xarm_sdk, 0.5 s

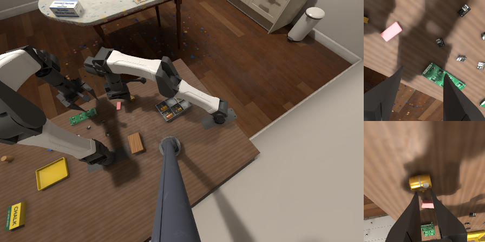R 346 132 33, -7 27 -96, -98 -18 2, 24. L 321 298 92, -3 -2 -100, -53 85 0, 75. Camera -108 -20 619, 34 -13 -93, -35 -94 0
right.set_servo_cartesian([346.4, 132.3, 33.3, 178.6, 16.3, -80.3])
right.set_gripper_position(273)
left.set_servo_cartesian([321.1, 298.3, 92.4, -180.0, -2.0, -148.1])
left.set_gripper_position(850)

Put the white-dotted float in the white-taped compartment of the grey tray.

right.set_servo_cartesian([350.2, 140.2, 39.6, 180.3, 17.8, -80.0])
right.set_gripper_position(543)
left.set_servo_cartesian([321.0, 298.2, 92.7, -179.9, -1.9, -148.2])
